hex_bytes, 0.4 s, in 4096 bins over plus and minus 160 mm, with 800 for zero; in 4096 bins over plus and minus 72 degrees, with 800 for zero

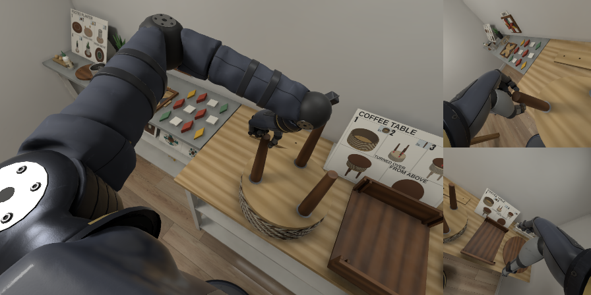R 478 190 54, 0 100 0, 60 0 80, 96, tips 15 -12 123, 21 106 124, 4 106 125, -13 107 122, -28 104 102. L 128 471 405, 0 100 0, 55 0 -84, 19, tips 15 -23 125, 15 -70 125, 7 -43 74, -10 -41 66, -21 -39 60. Base. Head 37 52. Camera 1641, 0 78 62, 100 0 0

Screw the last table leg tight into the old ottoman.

80080080080080080000080080080080080080080080080080080080080080080080A7FC7F780080085EFFF8176D67B682B90E7B78018087DC8018017E47FC7FF7E6800800800800800
